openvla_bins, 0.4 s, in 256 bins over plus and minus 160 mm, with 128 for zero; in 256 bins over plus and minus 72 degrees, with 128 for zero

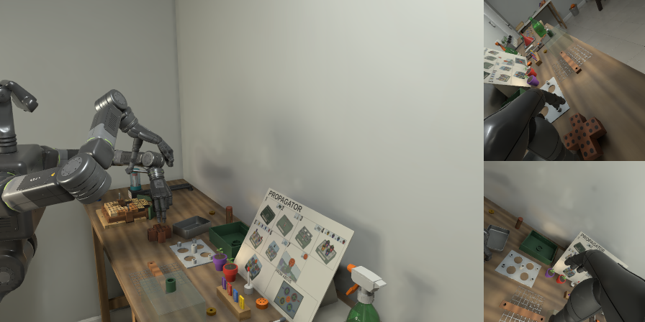R -289 9 1321, 1 97 25, 93 -10 36, 96, tips 15 -12 123, 21 106 124, 4 106 125, -13 107 122, -28 104 102. L -330 211 1644, 0 97 25, -40 -23 89, 96, tips 15 12 123, 24 -104 125, 6 -106 126, -10 -40 66, -21 -39 60. Base. Camera 713, -1 -97 -25

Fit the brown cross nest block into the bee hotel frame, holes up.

127 128 128 128 128 128 255 128 128 128 128 128 128 128 128 128 128 128 128 128 128 128 128 134 130 128 128 128 255 128 128 128 128 128 128 128 128 128 128 128 128 128 128 128 128 128 128
